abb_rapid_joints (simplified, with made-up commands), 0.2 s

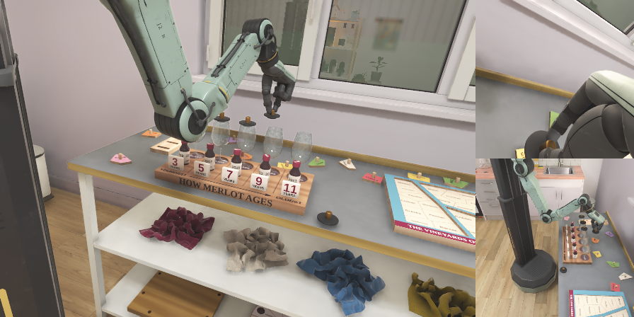R joints -21 18 114 -7 -93 10, 617 198 224, 3 2 -100, 99 14 3, 3, tips 19 39 148, 22 69 150, 8 54 76, -13 51 67. Torso joints 675. Base. Camera -35 -565 436, 53 76 -38, 84 -54 8
MoveAbsJ [-20.9,17.7,113.7,-7.5,-93.2,10.2], v10, fine, tool0;
g_MoveTo 2.9;
Set_thumb [19.4,39.2,148.3];
Set_index [21.7,68.5,150.1];
Set_middle [8.5,53.9,75.5];
Set_ring [-13.3,51.5,67.0];
Set_torso [674.5];
Set_base [0.0,0.0,0.0];

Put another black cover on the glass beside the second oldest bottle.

MoveAbsJ [-16.5,14.5,120.8,-4.9,-97.3,6.4], v300, fine, tool0;
g_MoveTo 0.0;
Set_thumb [21.2,51.4,144.4];
Set_index [23.5,57.0,146.3];
Set_middle [8.4,53.0,76.0];
Set_ring [-13.3,50.6,67.5];
